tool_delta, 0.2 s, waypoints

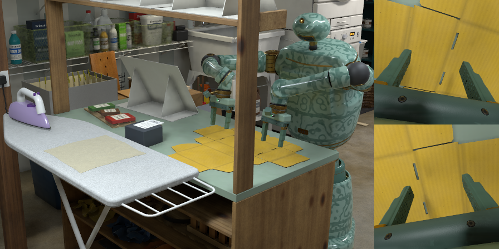R 143 737 2263, -10 99 -12, -66 2 75, 76. L 339 736 2040, -13 99 -7, -67 -3 74, 76. Base. Camera 1614, 0 31 95, 100 0 0

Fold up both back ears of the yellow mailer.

R575509512502485501500 L574491512498486500500 B500500500
